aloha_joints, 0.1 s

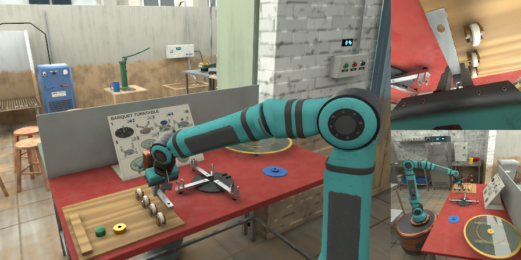R joints -39 -2 115 -16 45 36, 585 362 63, 43 9 -90, -21 98 0, 21. Camera -443 540 626, 91 -29 -30, -31 -95 -3
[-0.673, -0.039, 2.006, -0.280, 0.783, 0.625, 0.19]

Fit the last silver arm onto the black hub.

[-0.674, -0.048, 1.979, -0.271, 0.818, 0.614, 0.08]
